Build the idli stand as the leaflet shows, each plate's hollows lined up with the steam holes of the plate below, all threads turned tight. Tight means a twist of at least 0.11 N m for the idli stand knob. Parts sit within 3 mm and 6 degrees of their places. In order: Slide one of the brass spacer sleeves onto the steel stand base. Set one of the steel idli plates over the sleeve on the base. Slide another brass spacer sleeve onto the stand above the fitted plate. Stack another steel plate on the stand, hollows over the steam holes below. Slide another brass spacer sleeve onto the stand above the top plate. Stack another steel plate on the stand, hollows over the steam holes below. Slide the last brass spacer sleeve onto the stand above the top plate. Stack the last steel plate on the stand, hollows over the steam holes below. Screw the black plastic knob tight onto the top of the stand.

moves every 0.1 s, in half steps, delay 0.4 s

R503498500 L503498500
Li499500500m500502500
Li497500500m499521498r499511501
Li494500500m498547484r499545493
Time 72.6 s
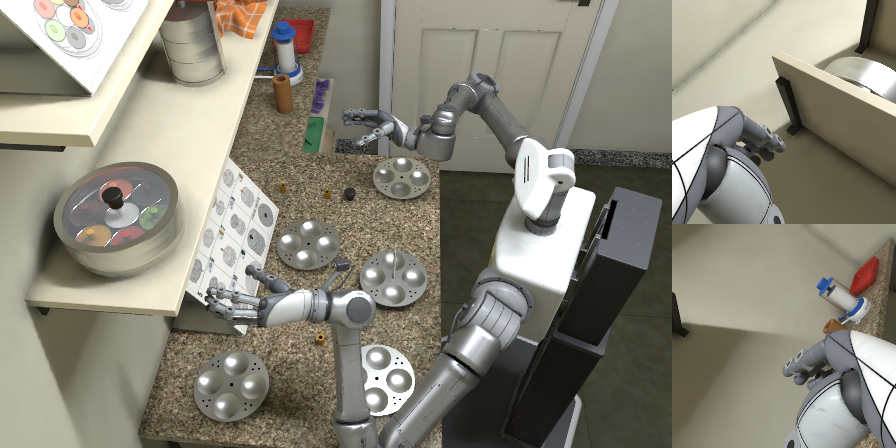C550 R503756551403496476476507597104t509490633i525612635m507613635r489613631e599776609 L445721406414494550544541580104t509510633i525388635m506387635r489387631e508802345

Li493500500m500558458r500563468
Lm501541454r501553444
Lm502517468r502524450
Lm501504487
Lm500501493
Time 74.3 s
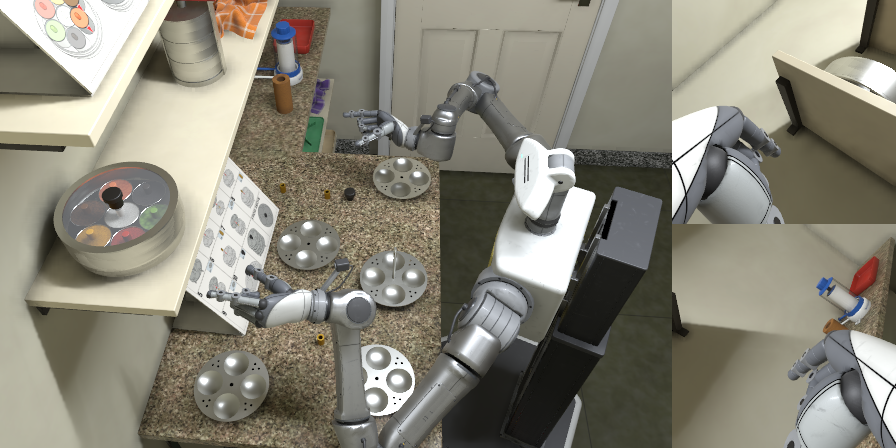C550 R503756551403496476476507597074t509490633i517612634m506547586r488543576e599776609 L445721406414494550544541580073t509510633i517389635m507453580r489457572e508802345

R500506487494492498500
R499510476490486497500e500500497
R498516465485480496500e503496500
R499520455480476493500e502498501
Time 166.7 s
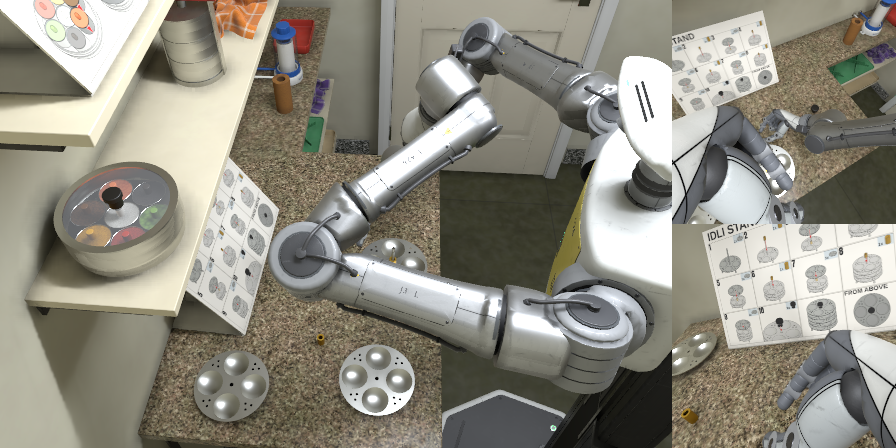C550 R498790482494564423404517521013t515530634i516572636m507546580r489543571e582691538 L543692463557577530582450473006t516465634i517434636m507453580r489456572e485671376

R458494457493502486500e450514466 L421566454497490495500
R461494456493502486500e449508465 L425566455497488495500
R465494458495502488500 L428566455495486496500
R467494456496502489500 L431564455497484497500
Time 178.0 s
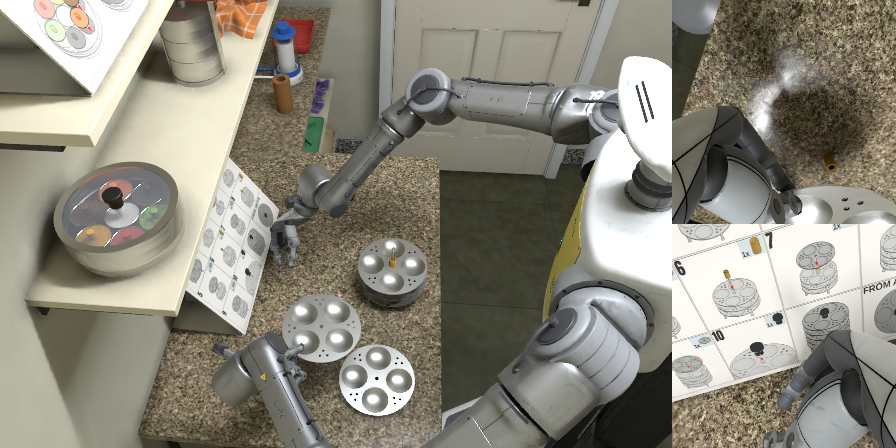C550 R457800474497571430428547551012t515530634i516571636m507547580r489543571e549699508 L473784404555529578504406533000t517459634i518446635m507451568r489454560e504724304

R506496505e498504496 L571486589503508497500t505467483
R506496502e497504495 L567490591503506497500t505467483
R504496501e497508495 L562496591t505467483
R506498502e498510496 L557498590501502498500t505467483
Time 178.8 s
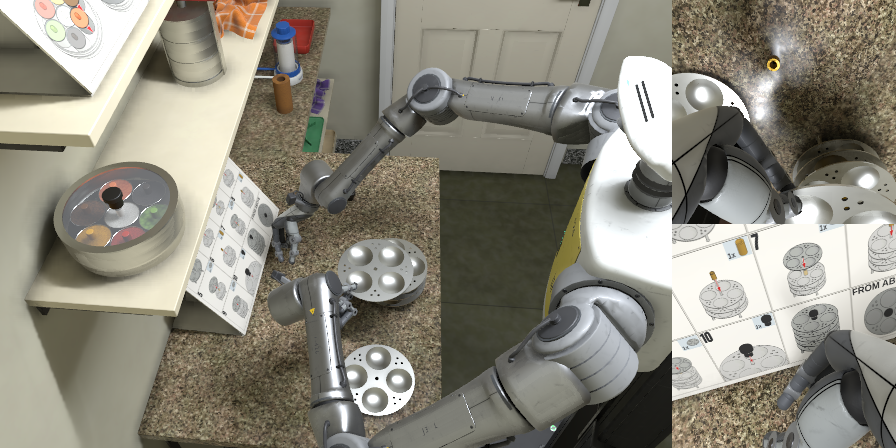C550 R457800478497571430428547551012t515530634i516571636m507547580r489543571e550699509 L501778439566524571504404529000t517459634i518446635m507451568r489454560e501732324

L525502539t505467483
L513500519t505467483
L505498504t505467484
Lt505467484
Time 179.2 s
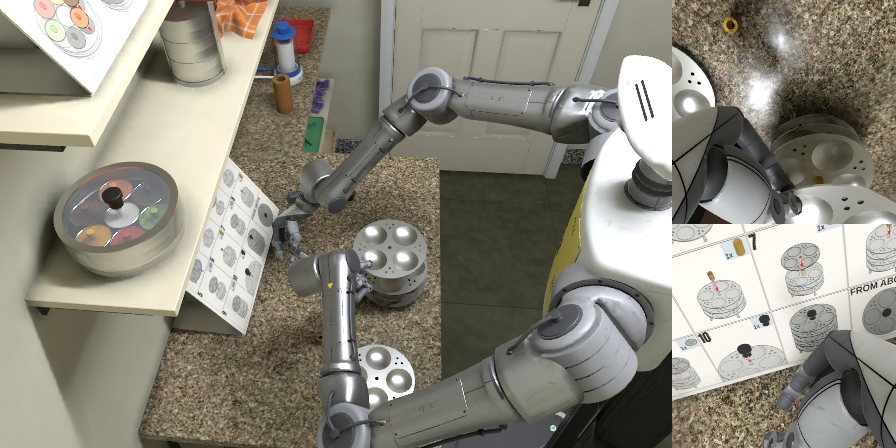C550 R458800478497571430428547551012t515530634i516571636m507547580r489543571e550699509 L510779453566524571504404529000t517459634i518446635m507451568r489454560e502736337

Lt505467483
Lt505467483
L501498498t505467483
R503496497 L500498497t505467483
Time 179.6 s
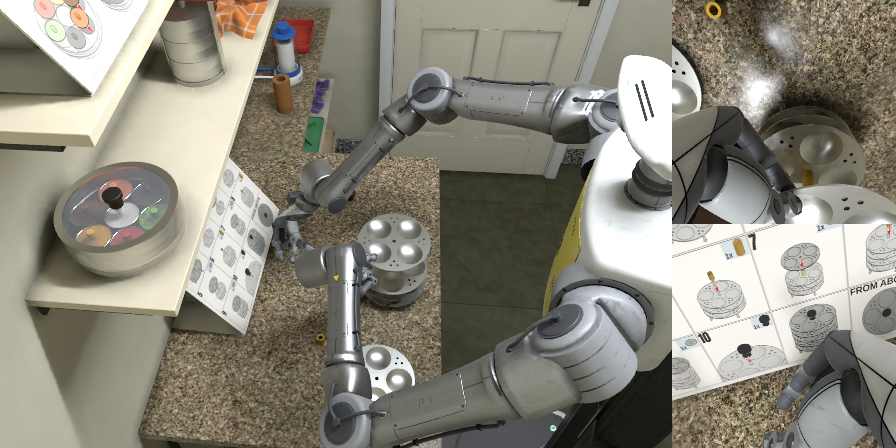C550 R458800478497571430428547551012t515530634i516571636m507547580r489543571e550699509 L512779457566524571504404529000t517459634i518446635m507451568r489454560e502737342

Lt505467483
Lt505467484i506529485
R504498495 L503498497t505467484
Lt505466483
L501500498t505466483i506529484
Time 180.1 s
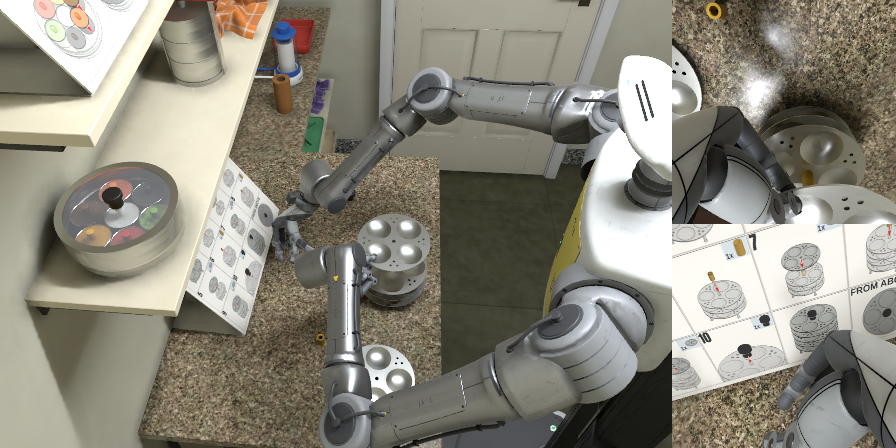C550 R457800478497571430428547551012t515530634i516571636m507547580r489543571e550699509 L512779457566524571504404529000t517459634i518446635m507451568r489454560e502737342

L500506500500506500500t505466483
L500514500500510500500t505466483
R504496498 L500516500500508500500t505466483
L501518498t505466483
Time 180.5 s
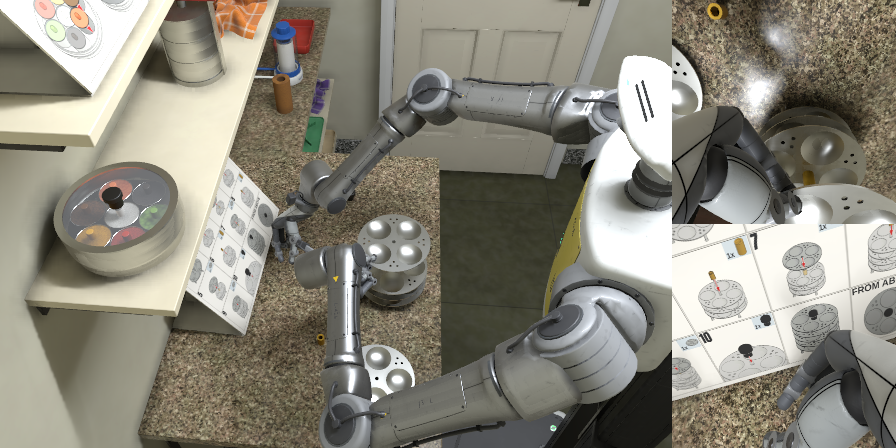C550 R457800478497571430428547551012t515530634i516571636m507547580r489543571e550700509 L512779457566524571504404529000t517459634i518446635m507451568r489454560e502737341

L501514498t505466483
L503512497t505466483
L501510498502500501500t505466483
L501510498t505466483
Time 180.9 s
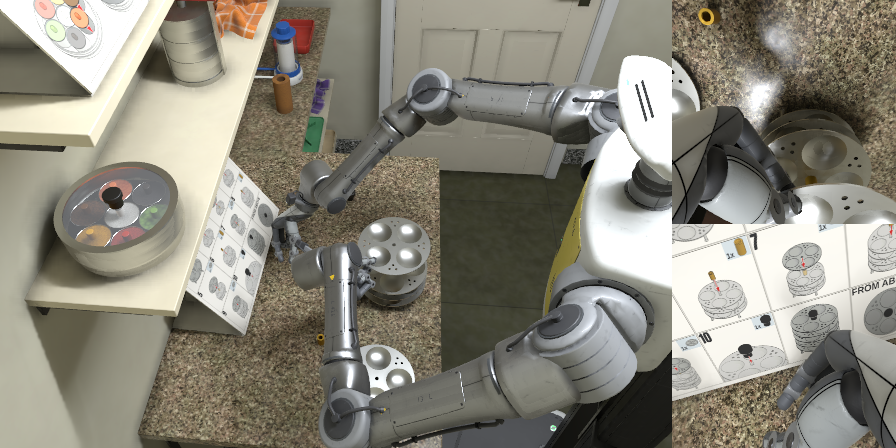C550 R457800478497571430428547551012t515530634i516571636m507547580r489543571e550700509 L512782457569524568505404529000t517459634i518446635m507451568r489454560e502737343

Lt505466483
Lt505466483
Lt505466483
Lt505466483
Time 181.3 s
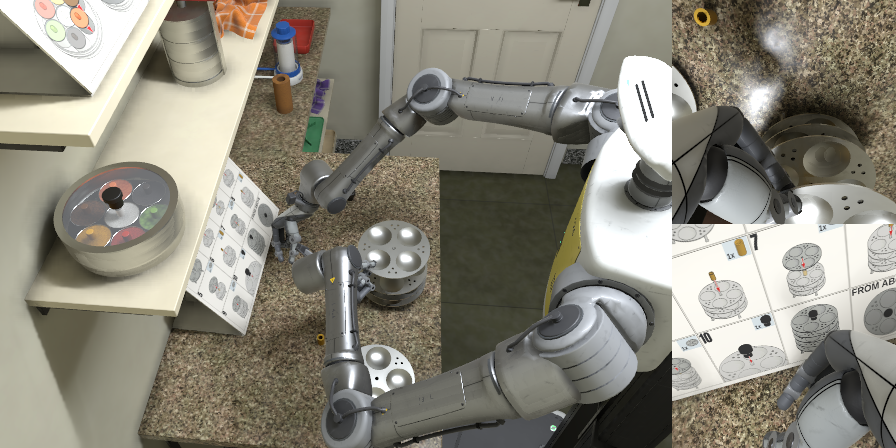C550 R457800478497571430428547551012t515530634i516571636m507547580r489543571e550699509 L512785457569524568505404529000t517459634i518446635m507451568r489454560e503738344

L501500498t505466483
L501510498t505466483
L503522500t505466483
L503532500t505466483
L504536498t505466483
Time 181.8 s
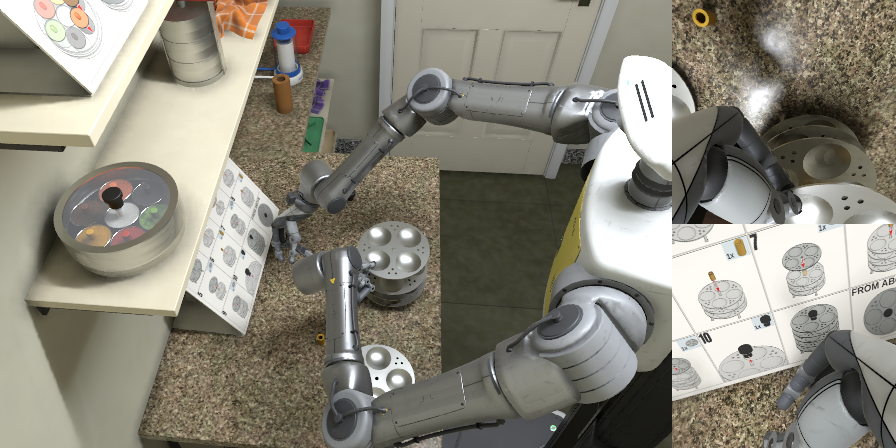C550 R457800478497571430428547551012t515530634i516571636m507547580r489543571e550700509 L511786457569524568506404529000t517459634i518446635m507451568r489454560e503739344

L503532497t505466483i506529485
L503524497t505466483
L501512498t505466483
Lt505467483
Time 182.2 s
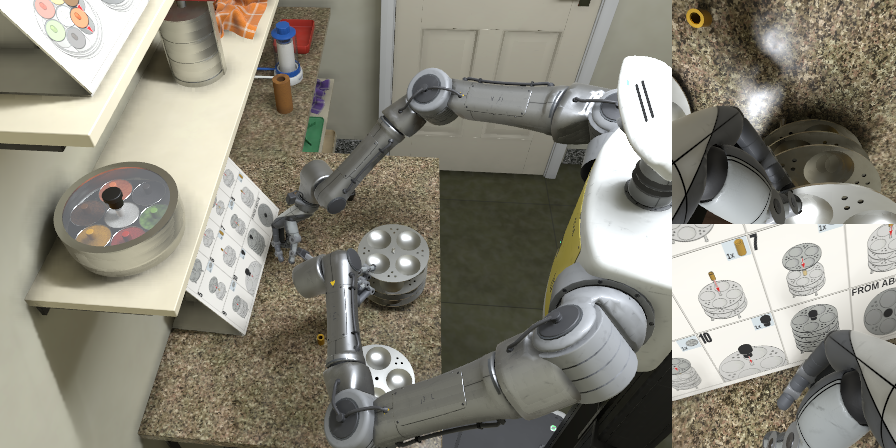C550 R457800478497571430428547551012t515530634i516571636m507547580r489543571e550700509 L511790457569524568506404529000t517458634i518446635m507451568r489454560e505740345

Lt504467483i506529484
Lt504467483
Lt504473488i505524488
Lt501489496i501509496
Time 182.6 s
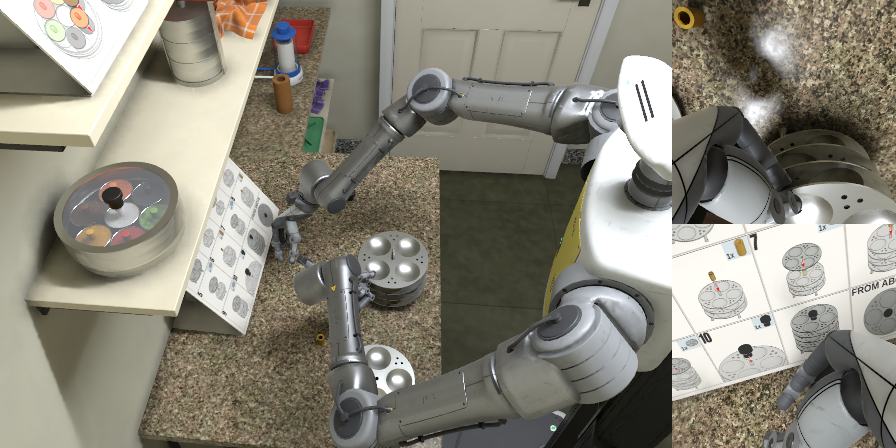C550 R457800478497571430428547551012t515530634i516571636m507547580r489543571e550700509 L511796457569524568505404529000t517458634i518445635m507451568r489454560e506742345

L503498500500500500500t500501500i500499500
hold
hold
Lt500500499i500499500
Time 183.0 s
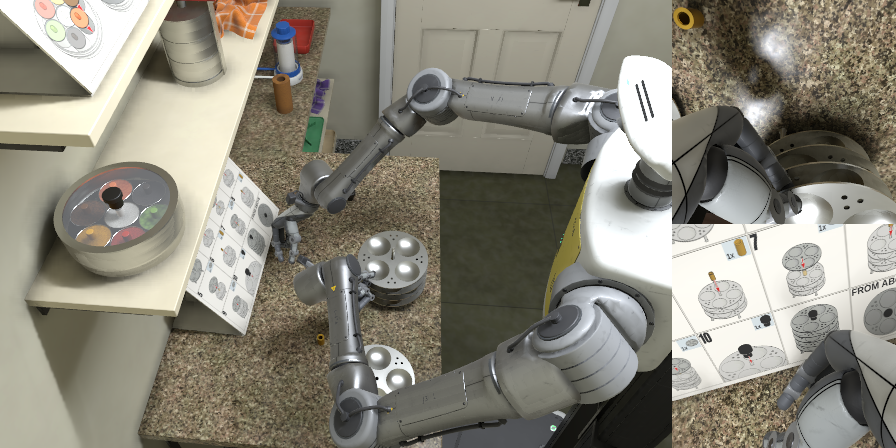C550 R457800478497571430428547551012t515530634i516571636m507547580r489543571e550700509 L511796457569524568506404529000t517458634i518445635m507451568r489454560e506742346

Lt500501499i500498500
Lt499505500i499492500m500500502r500501503
Lt499506500i498490499m500503505r500501506
Lt499503501i498489500m500500506r500501507
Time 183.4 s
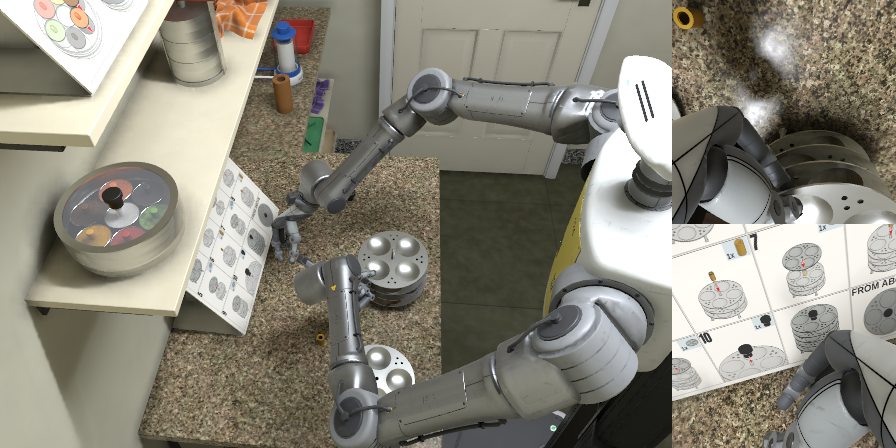C550 R457800478497571430428547551012t515530634i516571636m507547580r489543571e550700509 L511796457569524568506404529000t517461634i518444636m507451568r489454560e506742346

L503498497t500500501i499492500m500502505r500501506
L498496493t500497500i499496500m500500507r500501505
L489492488i500499500r500501504
L481490482i500502501m500499504
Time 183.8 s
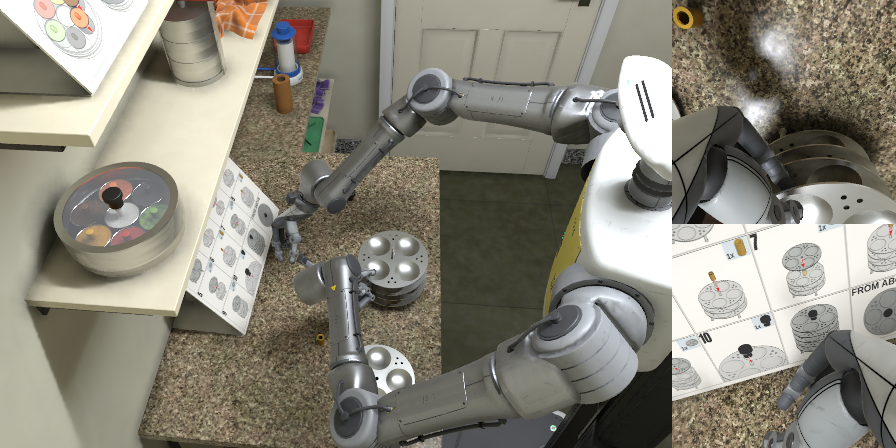C550 R457800478497571430428547551012t515530634i516571636m507547580r489543571e550700509 L511796457569524568505404529004t516465634i517438635m507452570r489455563e506742346

L474488475i500503501
L467488467i500503501
L463486466i500502500
L475490477
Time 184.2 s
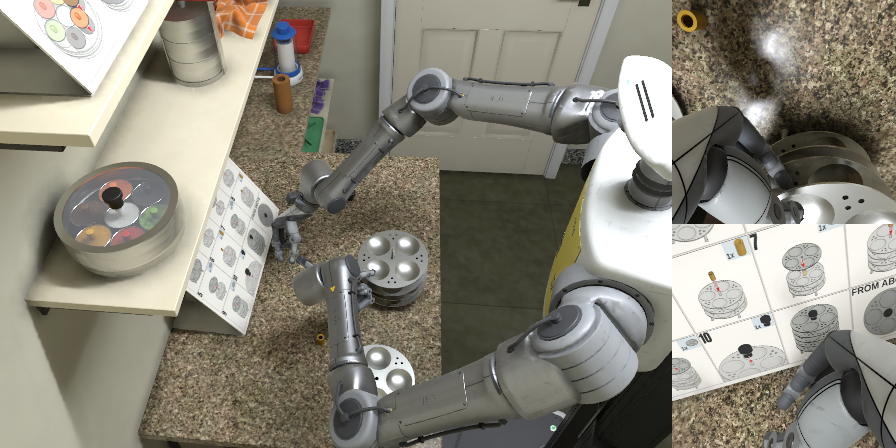C550 R457800478497571430428547551012t515530634i516571636m507547580r489543571e550700509 L510795456569524568505404529006t516464634i516432635m507454578r489456570e506742345

hold
L503498497
hold
Rt500499500i500501500
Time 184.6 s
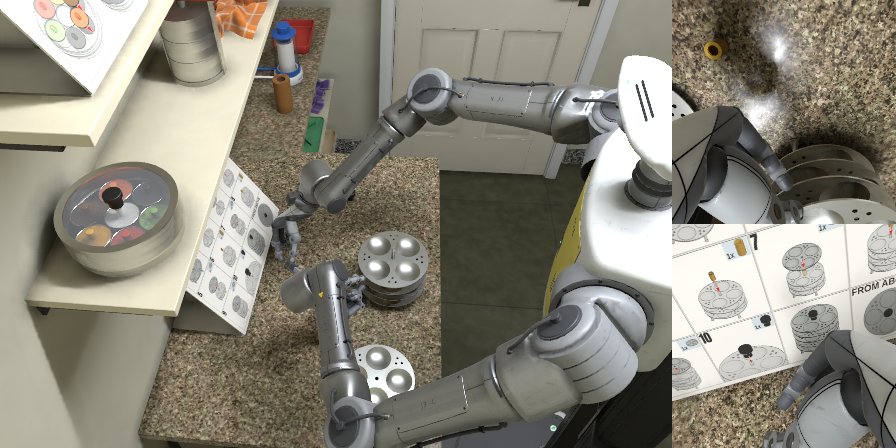C550 R457800478497571430428547551012t515530634i516571636m507547580r489543571e550700509 L505794451569524568505404529004t516464634i517434636m507453580r489456571e504739341

R505498494502498501500t499497500i500502500 L498486493
R506502487500494503500i500502500 L496470486
R511508475501488508500 L496466481
R514514465501484511500 L500470479e489482483
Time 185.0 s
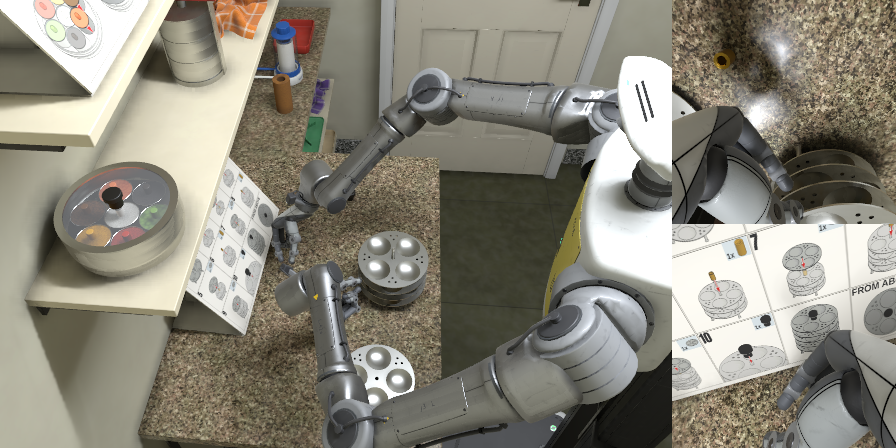C550 R457800478497571430428547551012t515530634i516571636m507547580r489543571e550700509 L502793449569524568505404529004t516464634i517435636m507453580r489456571e504739340

R516516456500478516500 L504478480
R519516450500474518500 L507484480
R523516448499470520500 L508490481
R524514447497468519500 L510494482
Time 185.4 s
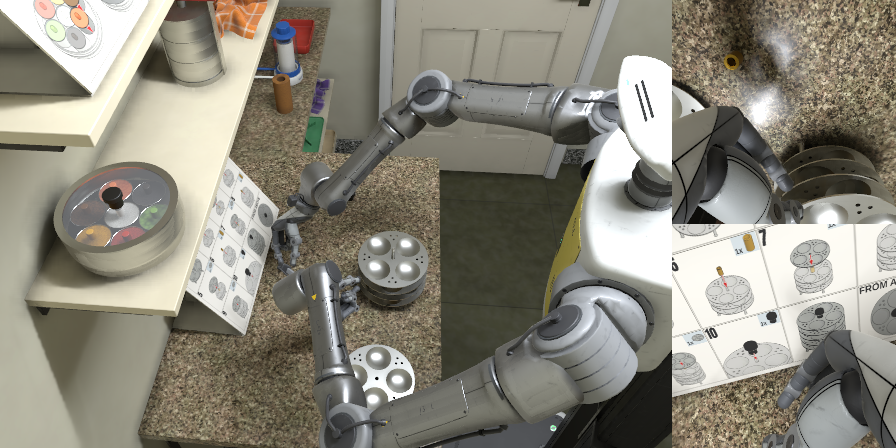C550 R458801476498571430426546549016t515528634i516573636m507547580r489543571e550701509 L502789447569524568506404529004t516464634i517435636m507453580r489456571e502737337

R524510450494470519500 L511496483
R524508453493470520500 L510498485
R526506454493468520500 L510498485
R526504457493468518500 L512498486
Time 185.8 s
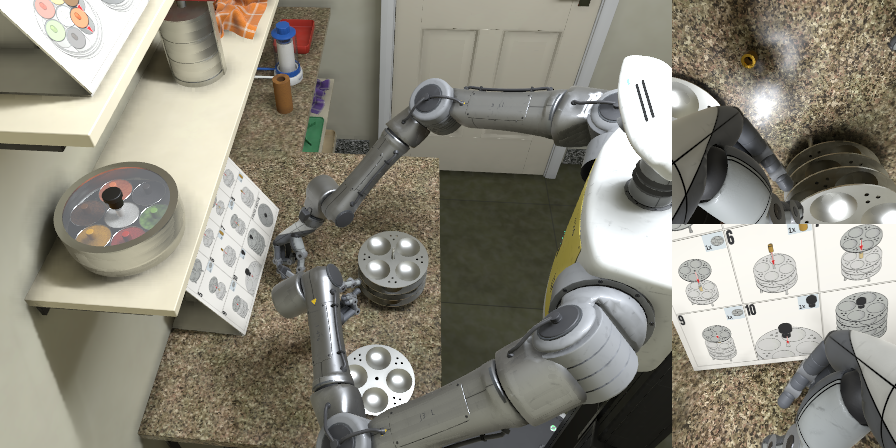C550 R461805466503572430412535533016t515527634i516573636m507547580r489543571e552707508 L502785442569525568506404529004t516464634i517435636m507453580r489456571e502735332

R525500458491468516500 L510500488
R526498457490468518500 L510500488
R526498459489470517500 L510500488
R528498461489470517500 L509500489
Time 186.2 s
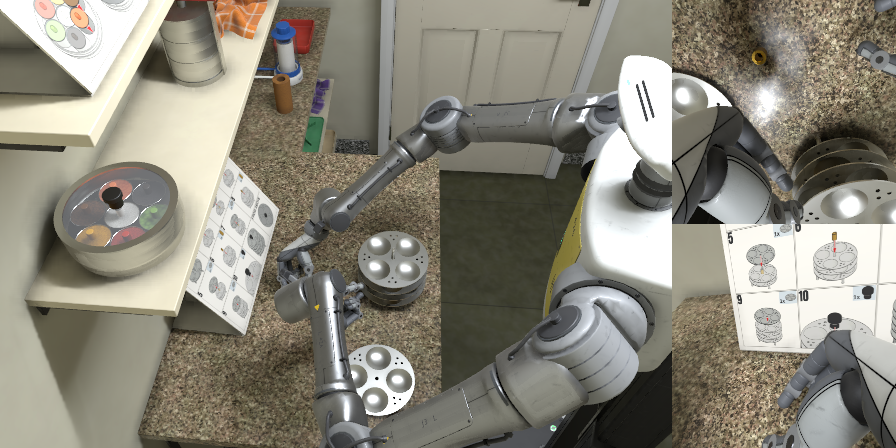C550 R465808456509570429403523511016t515527634i516573636m507547580r489543571e559720507 L504785439569524568506404529004t516464634i517435636m507453580r489456571e502735329

R525498464488472514500 L509502492
R524500465491474511500 L508502494
R521504468491480508500 L507500495
R520510473493486505500 L505500494
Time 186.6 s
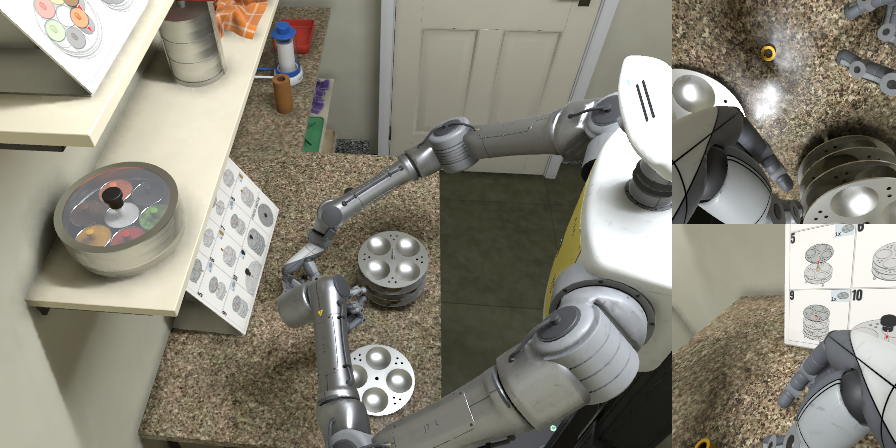C550 R470808448517567427401511488017t515527634i516573636m507547580r489543571e563731503 L505785437569524568505404529004t516464634i517435636m507453580r489456571e503735326

R514508480497492503500
R508502491
hold
R503498503500500500500
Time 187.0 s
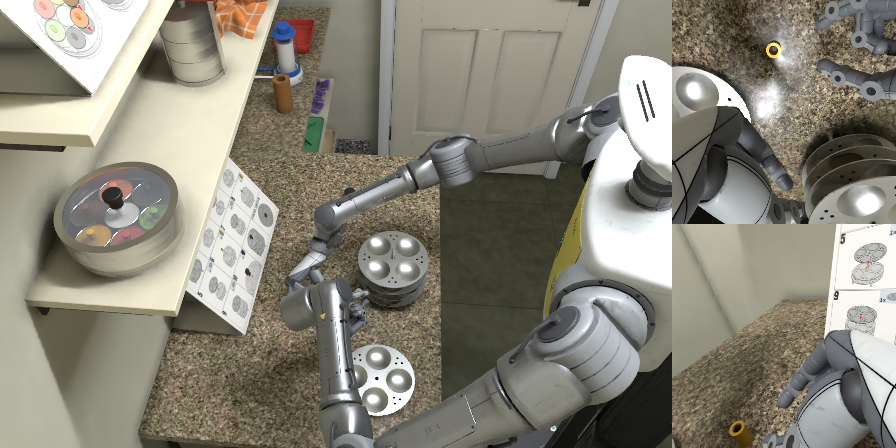C550 R475809441524563426405502470017t515527634i516573636m507547580r489543571e563737496 L507786435569524568505404529004t516464634i517435636m507453580r489456571e504736324

hold
R503496500
R504496498
R506502487
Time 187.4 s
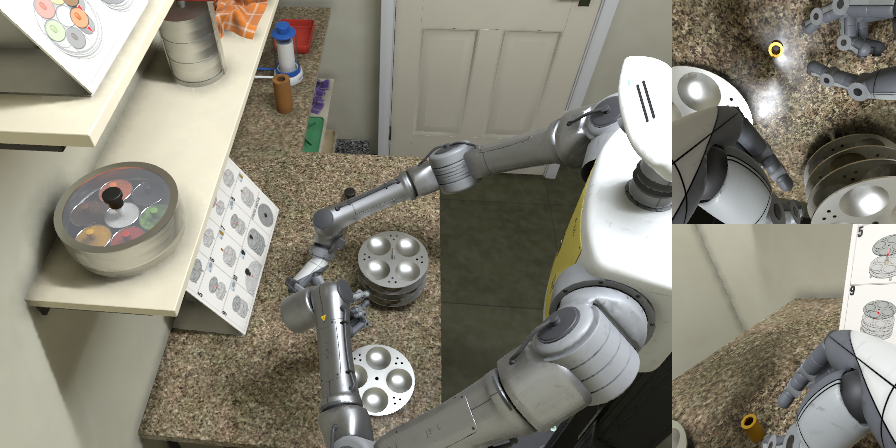C550 R476810438526562426406500467017t515527634i516573636m507547580r489543571e563738493 L507786435569524568505404529004t516464634i517435636m507453580r489456571e504736324

R512510473
R514516462
R515518460e496510481
R514514465
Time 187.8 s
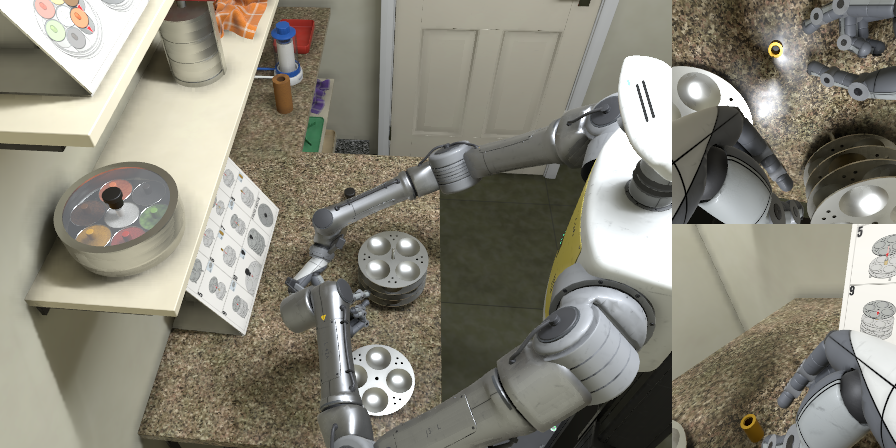C550 R476810438526562426406500466017t515527634i516573636m507547580r489543571e563738493 L507786435569524568505404529004t516464634i517435636m507453580r489456571e504736324

R511510475
R509506486
hold
hold
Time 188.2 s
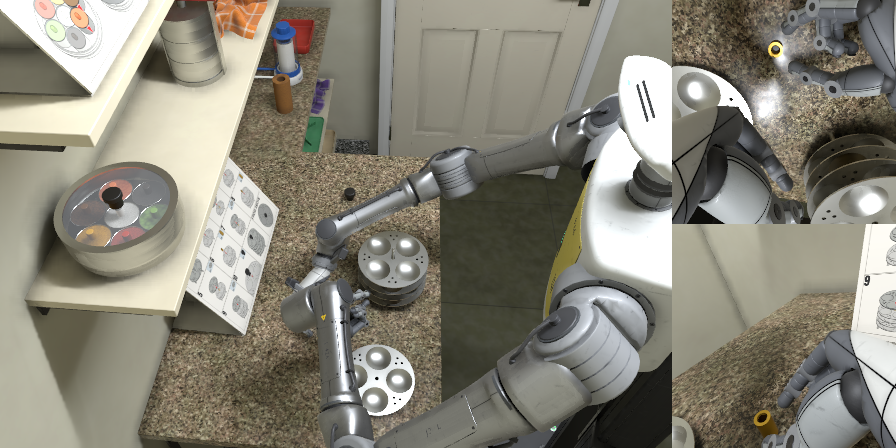C550 R478814432526562426406500466017t515527634i516573636m507547580r489543571e563740491 L507786435569524568505404529004t516464634i517435636m507453580r489456571e504736324

hold
hold
hold
R502496501
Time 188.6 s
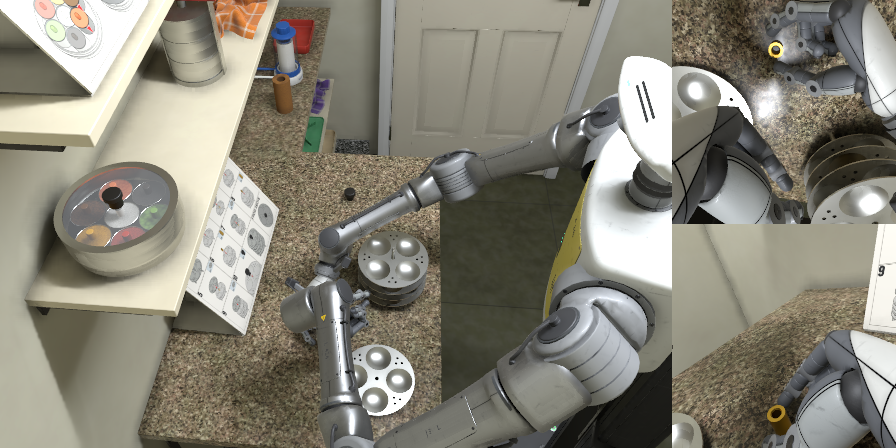C550 R479816428526562426406500466017t515527634i516573636m507547580r489543571e564741489 L507786435569524568505404529004t516464634i517435636m507453580r489456571e504736324

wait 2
R504498501
hold
Rt500502500i500498500
Rt501506500i500494500
hold
Rt501505500i501494500
Rt501504500i501494500
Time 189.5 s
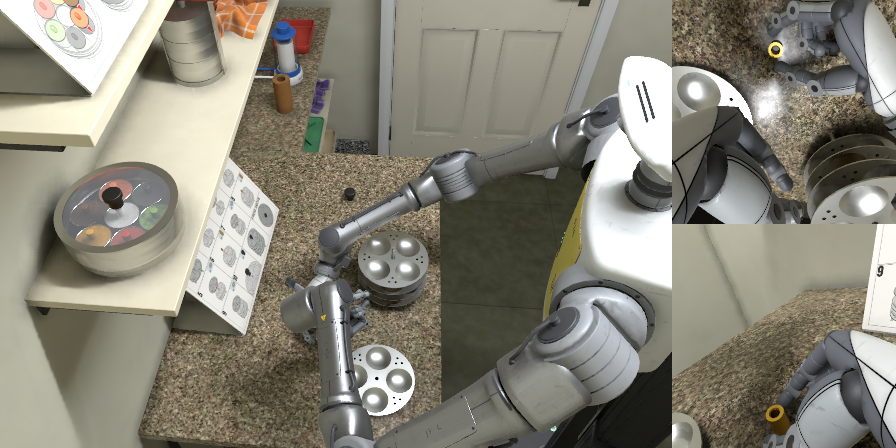C550 R479816429526562426406500466016t515527634i516573636m507547580r489543571e564741489 L507786435569524568505404529004t516464634i517435636m507453580r489456571e504736324

Rt501504500i501494500
Rt500500499i500498499
Rt501506498i501493497m500500499r500500499
Rt501512497i501489496m500500497r500500497
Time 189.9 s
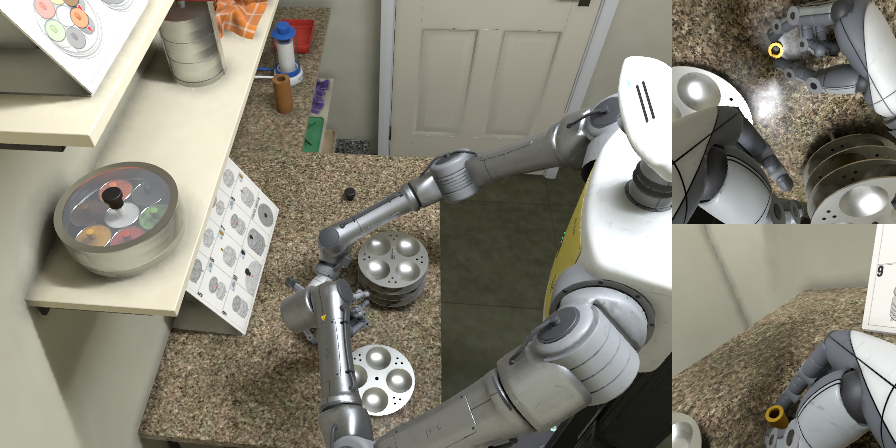C550 R479816429526562426406500466007t516534634i517567636m507547580r489543571e564741489 L507786435569524568505404529004t516464634i517435636m507453580r489456571e504736324

Rt501516496i502486496m500500496
R503494500t501515496i502487496r500500497
R503482500t501514495i502486495m500500497r500500497
R505468504t501514495m500500497r500500497
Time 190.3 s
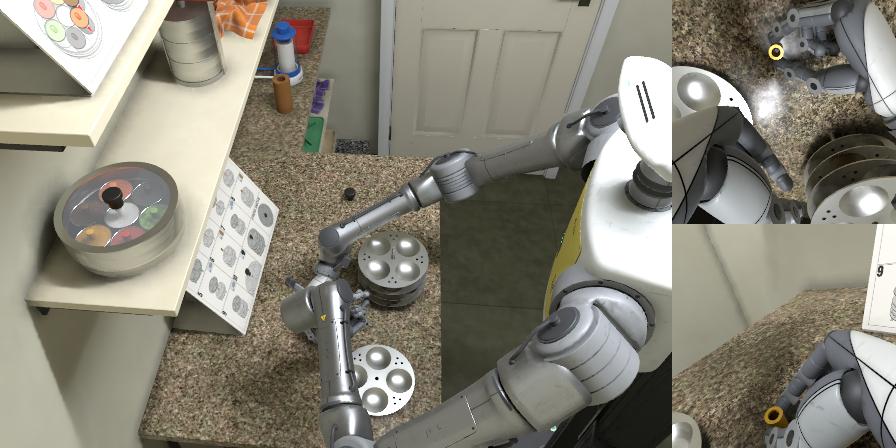C550 R479816429526562426406500466005t516534634i517564635m507547580r489543570e564741489 L507786435569524568505404529004t516464634i517435636m507453580r489456571e504736324

R508450509500502500500t501514495m500500497r500500497
R514438514500504500500t501515496m500500497r500501497
R523426525499506502500t501515496m500500497r500501497e524462577
R536422535499508502500t501515496m500500497e532450590
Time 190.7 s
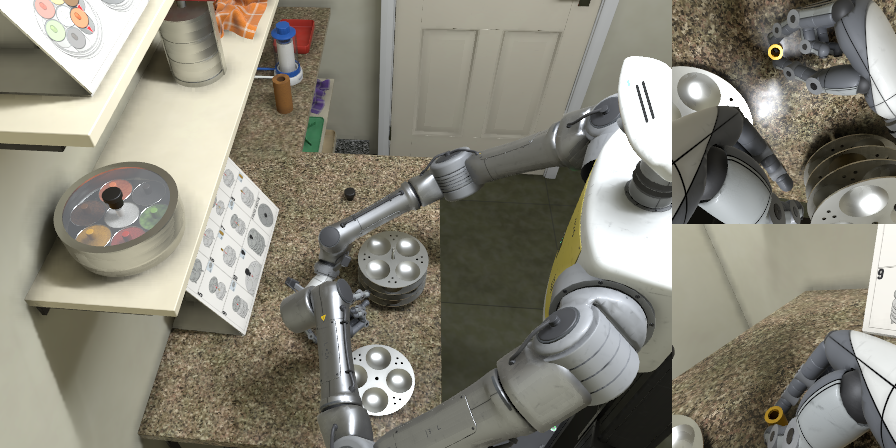C550 R479814429526562426406500466004t516535634i517563635m507547575r489543566e564741490 L507786435569524568505404529004t516464634i517435636m507453580r489456571e504736324

R547420547498510499500t501515495m500500497r500501498
R556422555498512499500t501515495m500500497
R562426560498512499500t501515495m500501498r500501499
R566432561497512500500t501515496r500502499
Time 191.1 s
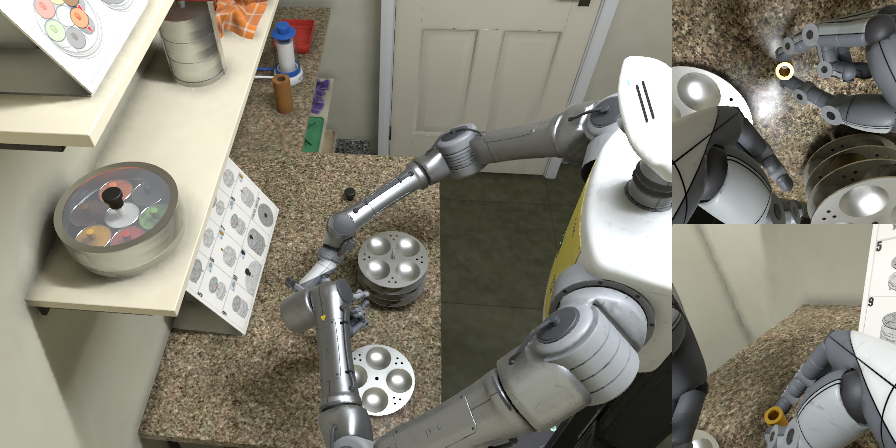C550 R482801432523563426405500470004t516535634i517563635m507547572r489544563e568735504 L507786435569524568505404529004t516464634i517435636m507453580r489456571e504736324

R572438561498514499500t501515496m500501499e561426573
R573444562500514500500t501515495e561418567
R576448562500514500500t501515495e563416559
R579454561500514500500t501515495e568420550
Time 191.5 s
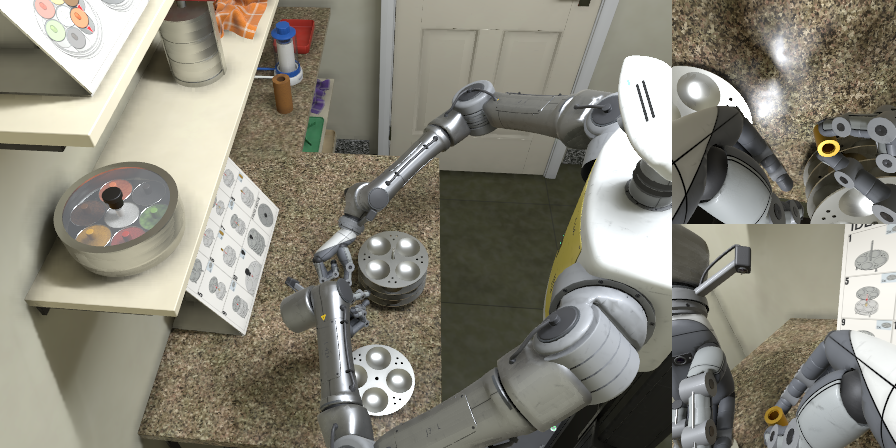C550 R493786444517563424402500478004t516535634i517563635m507548569r489545561e578721524 L507786435569524568505404529004t516464634i517435636m507453580r489456571e504736324

R579462559498512499500t501515495e569428540
R580472552498512499500t501515495e592472531
R570488538500510500500t501515495e597510519
R561506530500508500500t501515495
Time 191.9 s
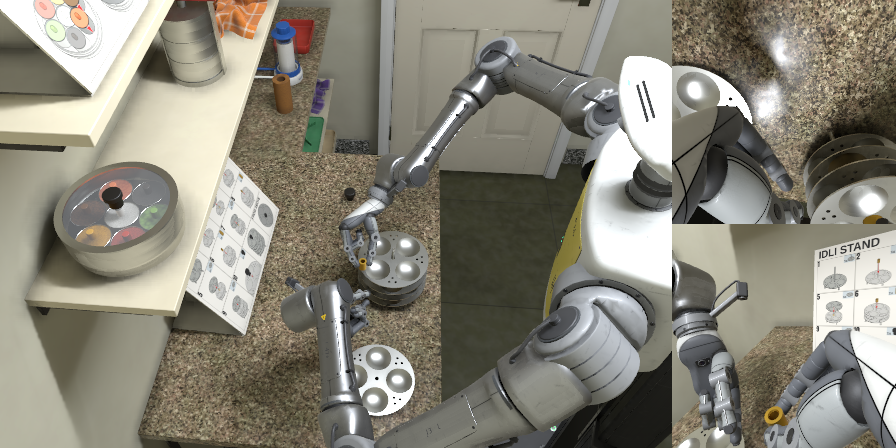C550 R506776456509563423401500488004t516535634i517563635m507548568r489547560e592703539 L507786435569524568505404529004t516464634i517435636m507453580r489456571e504736324

R540522518500506500500t501515495
R520528507t501515496
R508522496t501515496
Rt501515495
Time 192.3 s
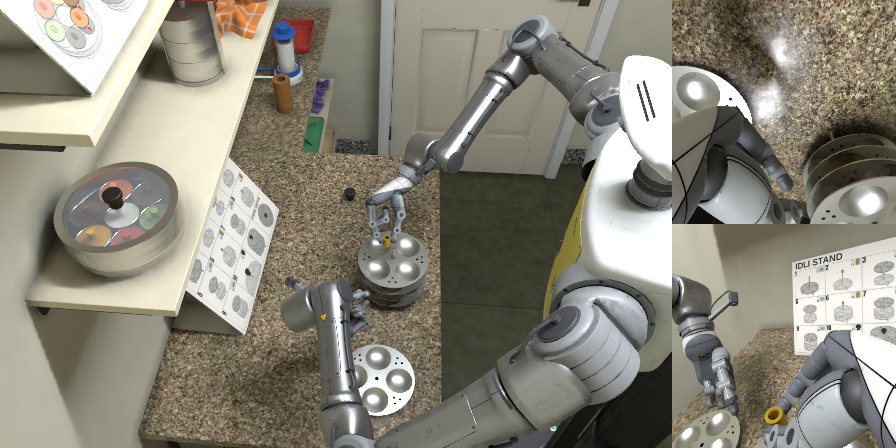C550 R522770469502562422400500497004t516535634i517563635m507548568r489547560e611694546 L507786435569524568505404529004t516464634i517435636m507453580r489456571e504736324

Rt501515495i502487496
Rt501515495
Rt500515495
Rt500514495
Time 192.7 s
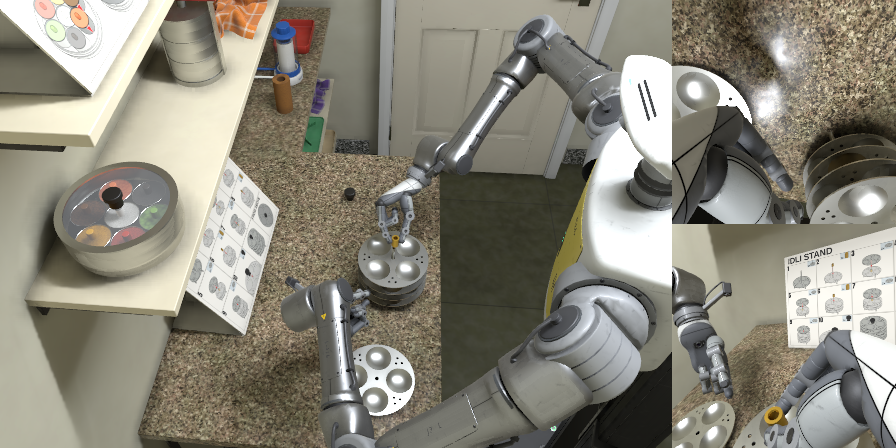C550 R526775472500562422400500499005t516535634i517563635m507548568r489547560e614694547 L507786435569524568505404529004t516464634i517435636m507453580r489456571e504736324

R500502494t500514496
R497508495t500514496
R497512495t500514496 L501498498
R500512494t500514495e490510497
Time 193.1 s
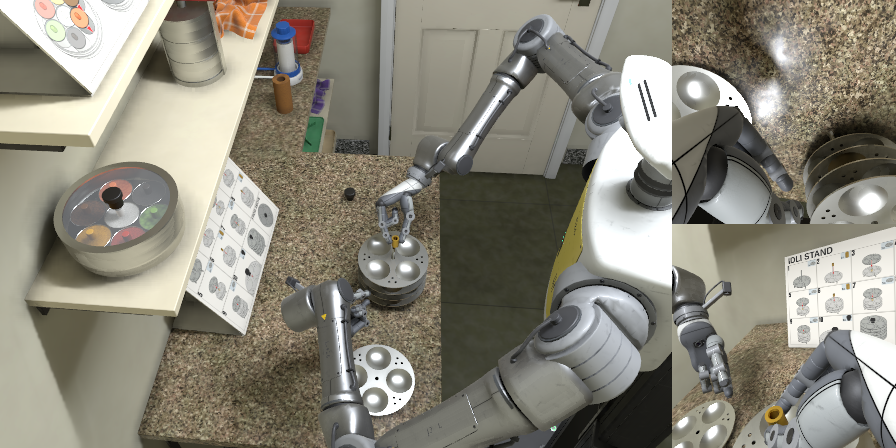C550 R526775472500562422400500499004t516536634i517564636m507548568r489547560e614694547 L507786435569524568506404529004t516464634i517435636m507453580r489456571e504736324

R502516494t500514495e493514496
R504522495t500514495e485512496
R503528497t500514496e475508495
R501534496t500514496e472512492
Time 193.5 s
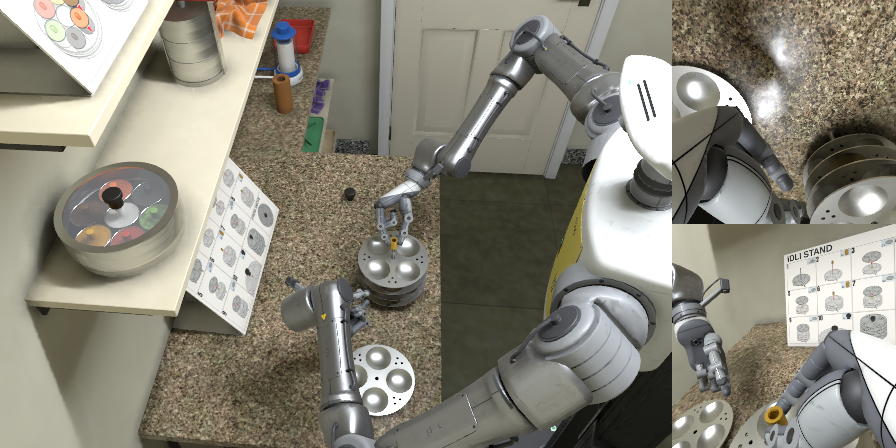C550 R525777472501562422400500499004t516536634i517564636m507548568r489547560e612694546 L507786435569524568505404529004t516464634i517435636m507453580r489456571e504736324

R501536496t500514496
R503528497t500514496
R504520498t500514496
Rt500514496
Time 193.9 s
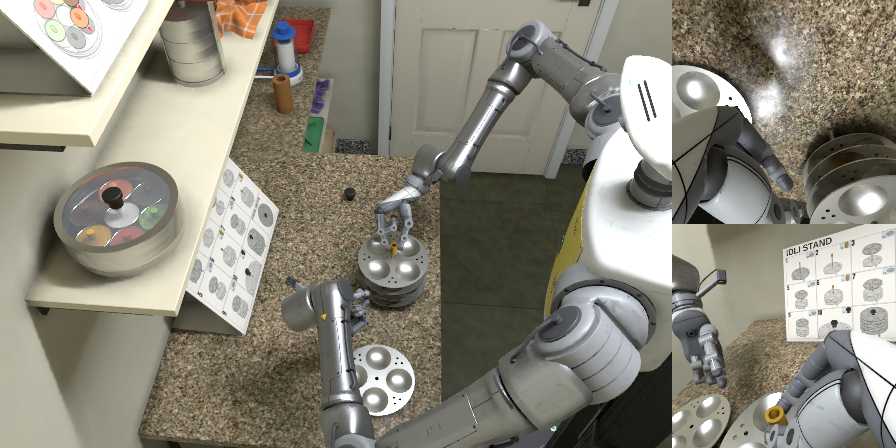C550 R526782471500562422400500499004t516536634i517564636m507548568r489547560e610697546 L507786435569524568506404529004t516464634i517435636m507453580r489456571e504736324

Rt500514496
Rt500514496
Rt500514496i503486495
Rt500514496
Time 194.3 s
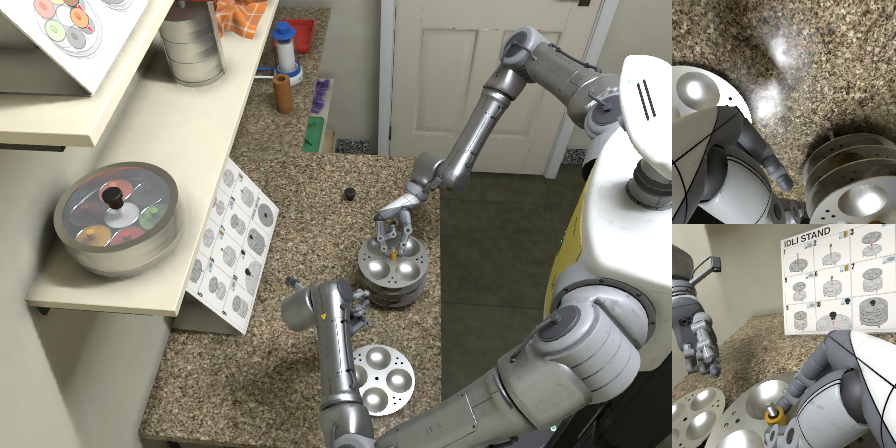C550 R526788471501562422400500499004t516536634i517564636m507548568r489547560e607700544 L507786435569524568505404529004t516464634i517435636m507453580r489456571e504736324

Rt500514495
R501500493t500514495
Rt500514495i501486495
Rt500514496
Rt500514496
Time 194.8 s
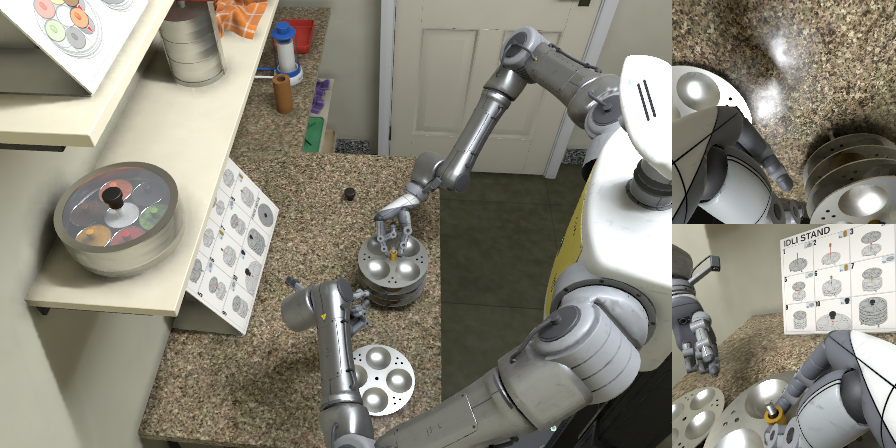C550 R526788471501562422400500499004t516536634i518564636m507548568r489547560e607700544 L507786435569524568505404529004t516464634i517435636m507453580r489456571e504736324

Rt500514495
Rt500512496i502489496 Lt500502501i500498500
Rt500504499i501496499
Rt500500501i500501500 Lt500501500i500499500
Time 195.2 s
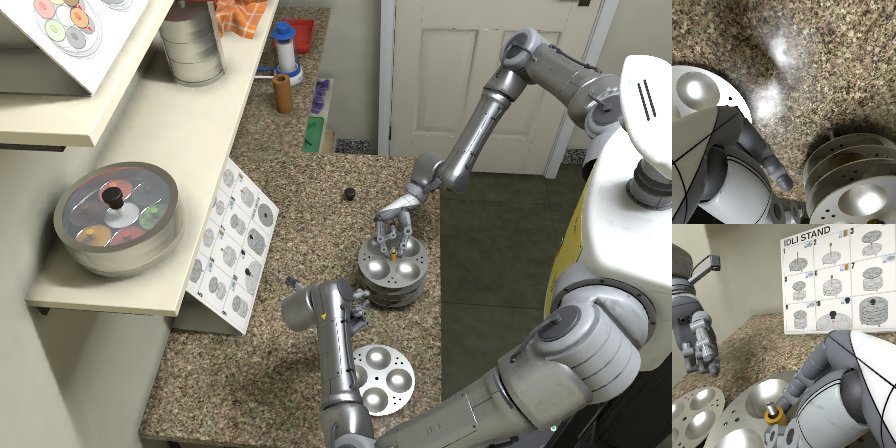C550 R525788471501562422400500499004t516536634i517563636m507548568r489547560e607700544 L507786435569524568505404529004t516464634i517435636m507453580r489456571e504736324

Rt500499500
Ri500501500
Rt500499500
Rt500498500i500502500
Rt499495500i499506500m500500502r500499503
Rm500497505r500499505
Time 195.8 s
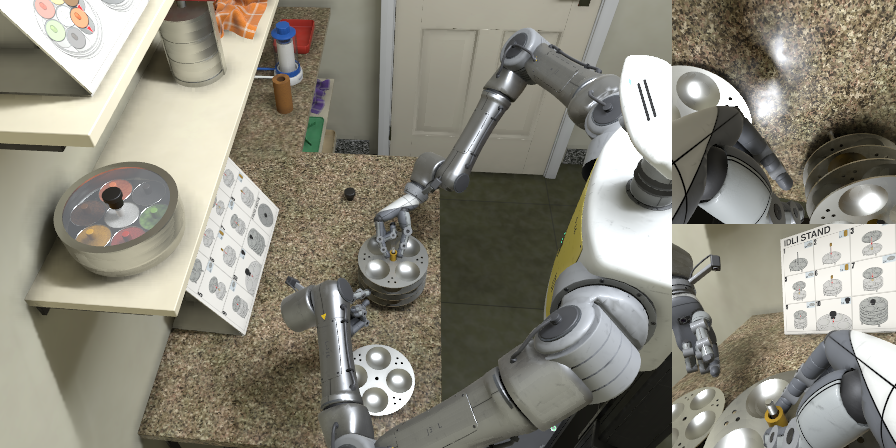C550 R525788471501562422400500499007t516534635i517565636m507548568r489547560e607700544 L507786435569524568505404529006t516465634i517434636m507453580r489456571e504736324

Rt500498500m499499507r500499506
R503496497m499500504r500499506
R501480498t500501500m500500502r500498505
R500460503m500500502r500498504
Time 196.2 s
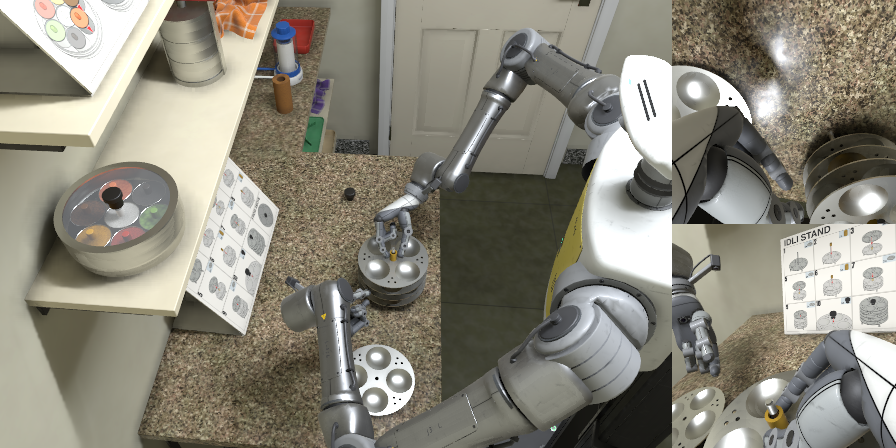C550 R525788471501562422400500499009t516532634i517566636m507548568r489547560e607701544 L507786435569524568505404529006t516465634i517434636m507453580r489456571e504736324

R498440506 L503494497
R496426505m500500502 L505492494
R490412505501502498500m500500502r500500501 L508490491499502502500
R485404506m500500502 L512488486499504502500
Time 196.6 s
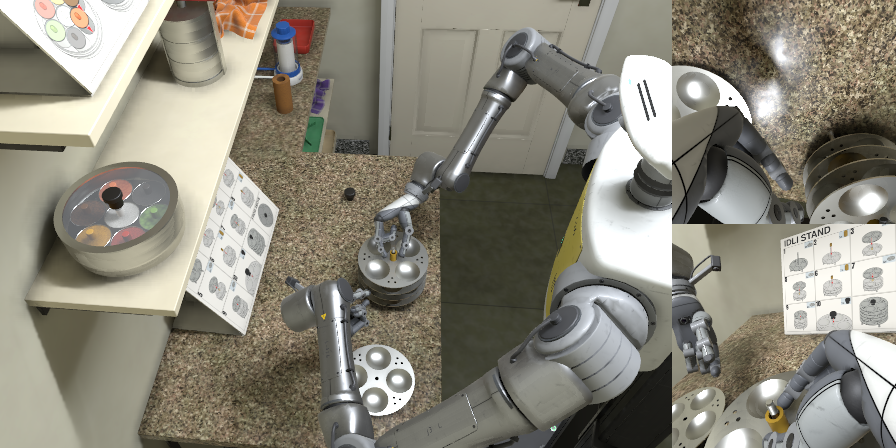C550 R525787471501562422400500499014t515530634i516572636m507547574r489545569e608700544 L507786435569524568505404529006t516465634i517434636m507453580r489456571e504736324

R473400504501504496500m500500502 L518482476497508503500
R457400498504504493500m500500502 L524480465496510502500
R443418483506506487500m500500502 L531478451493516505500
R431438470509510484500m500501502 L536478436492524509500
